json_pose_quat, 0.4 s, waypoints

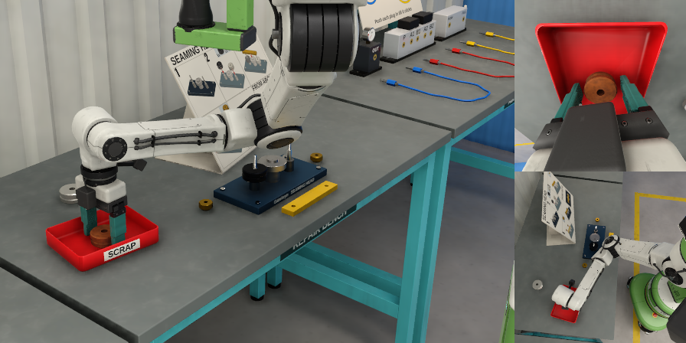R 757 -42 20, 0 0 -100, 95 -32 0, 72. Base. Camera 28 1107 797, 30 -85 -43, -94 -34 1
{"arm": {"position": [0.757, -0.042, 0.020], "rotation": [0.001, -0.812, -0.583, -0.002], "gripper": 0.072}, "base": [0.000, 0.000, 0.000]}

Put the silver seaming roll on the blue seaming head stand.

{"arm": {"position": [0.759, -0.043, 0.052]}}
